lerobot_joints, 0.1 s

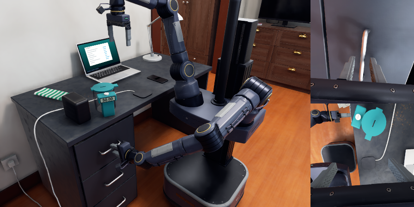R joints 13 0 10 70 -21 108 -10, 356 -371 611, 0 0 -100, 0 -100 0, 110. L joints -2 108 40 48 30 34 -37, 518 -286 104, -1 -97 -25, 0 -25 97, 31. Torso joints 367. Camera 1044 450 864, -66 -57 -49, -66 75 1
{"right_j1.pos": 13.2, "right_j2.pos": 0.3, "right_j3.pos": 10.0, "right_j4.pos": 69.6, "right_j5.pos": -21.1, "right_j6.pos": 107.7, "right_j7.pos": -10.1, "right_grip.pos": 100, "left_j1.pos": -1.7, "left_j2.pos": 108.1, "left_j3.pos": 40.5, "left_j4.pos": 48.4, "left_j5.pos": 30.0, "left_j6.pos": 33.7, "left_j7.pos": -36.5, "left_grip.pos": 28, "t1.pos": 366.5}

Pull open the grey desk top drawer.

{"right_j1.pos": 13.2, "right_j2.pos": 0.3, "right_j3.pos": 10.0, "right_j4.pos": 69.6, "right_j5.pos": -21.0, "right_j6.pos": 107.7, "right_j7.pos": -10.0, "right_grip.pos": 100, "left_j1.pos": -3.6, "left_j2.pos": 109.5, "left_j3.pos": 40.9, "left_j4.pos": 45.6, "left_j5.pos": 30.2, "left_j6.pos": 33.9, "left_j7.pos": -36.0, "left_grip.pos": 28, "t1.pos": 366.5}
